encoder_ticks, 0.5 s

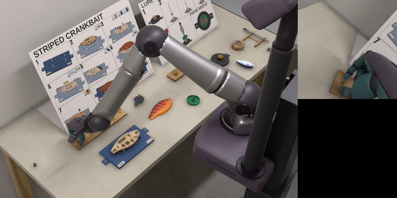R joints -23 61 17 91 76 -37 -52, 579 270 26, 7 -1 -100, 99 -13 7, 7, tips 15 31 125, 16 62 126, 6 44 74, -10 40 66, -21 39 60. Torso joints 787. Base. Camera -303 1023 1408, 41 -57 -71, -80 -59 1
1791,2741,2236,3083,2915,1630,1456,7,15,31,125,16,62,126,6,44,74,-10,40,66,-21,39,60,787,0,0,2048

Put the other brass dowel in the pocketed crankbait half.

1791,2743,2236,3082,2914,1630,1457,0,15,42,125,17,51,125,6,44,73,-10,40,66,-21,39,59,787,0,0,2048
